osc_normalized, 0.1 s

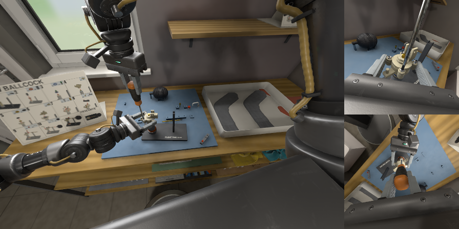R 476 16 1150, 0 -1 -100, 63 78 -1, 28. L 488 -9 966, 46 -86 -22, -88 -47 0, 72. Base. Head -16 50. Camera 124 -21 1398, 62 -18 -76, -28 -96 0

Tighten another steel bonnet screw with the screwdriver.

[0.001, 0.001, -0.006, 0.004, -0.003, -0.292, 0.99, 0.000, 0.000, 0.000, 0.000, 0.000, 0.000, -0.13, 0.000, 0.000, 0.000, 0.000, 0.000]
